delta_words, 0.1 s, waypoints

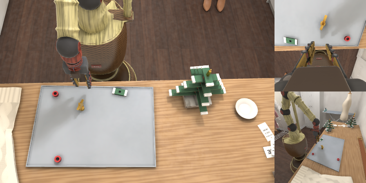R -213 970 501, 1 100 0, -100 1 -5, 43. Base. Camera 1080, 3 90 43, 100 -4 0

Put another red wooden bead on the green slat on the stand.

R left 33 down 10 near 5 tipnear 1 ccw 4 tipleft 1 B500500500
